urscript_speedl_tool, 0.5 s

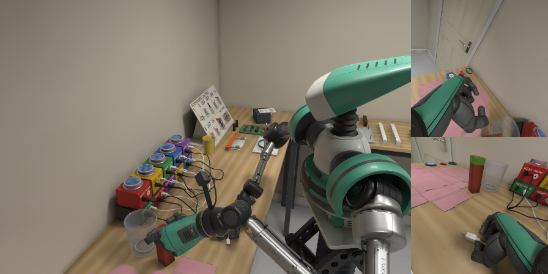R 49 894 937, -2 90 -44, -100 -2 2, 9, tips 18 30 107, 18 65 108, 6 43 74, -10 40 66, -21 39 60. L -133 542 623, -50 47 73, 75 -18 63, 15, tips 17 -26 106, 17 -68 107, 6 -44 74, -10 -40 66, -21 -39 60. Base. Camera 895, -2 43 90, 100 4 0

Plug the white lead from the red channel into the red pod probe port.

speedl(in_tool([-0.004, -0.001, 0.013, 0.00, 0.00, 0.00]), a=5) # right
rq_move(255) # right
set_thumb([0.004, 0.027, -0.009]) # right
set_index([0.005, -0.030, -0.010]) # right
set_middle([0.000, 0.000, -0.009]) # right
set_ring([0.000, 0.000, -0.005]) # right
set_little([-0.001, 0.002, -0.006]) # right
speedl(in_tool([0.000, 0.000, 0.000, 0.00, 0.00, 0.00]), a=5) # left
rq_move(216) # left
set_thumb([0.000, 0.000, 0.000]) # left
set_index([0.000, 0.000, 0.000]) # left
set_middle([0.000, 0.000, 0.000]) # left
set_ring([0.000, 0.000, 0.000]) # left
set_little([0.000, 0.000, 0.000]) # left
set_base([0.000, 0.000, 0.000])
